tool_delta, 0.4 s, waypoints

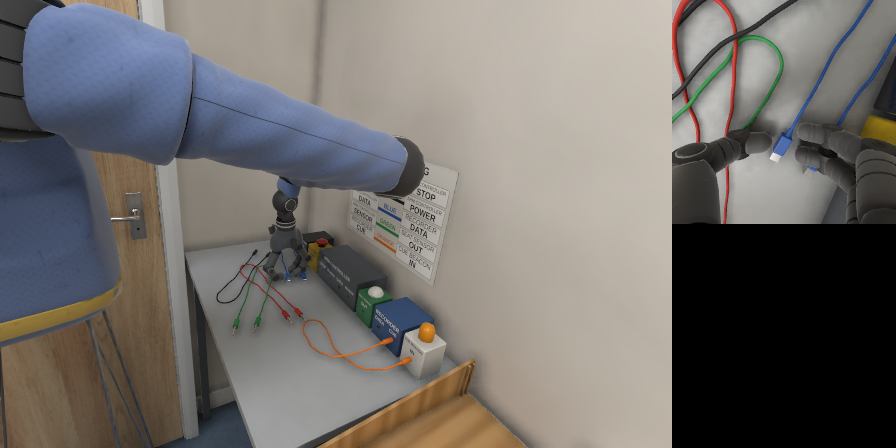R -108 604 1007, 5 100 5, 75 -7 66, 27, tips 0 -25 158, 15 24 160, -15 24 160. Base. Camera 612, 3 37 93, 100 -9 0

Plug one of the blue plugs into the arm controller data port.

R500499506t500500500i500500500m500500500 B500500500
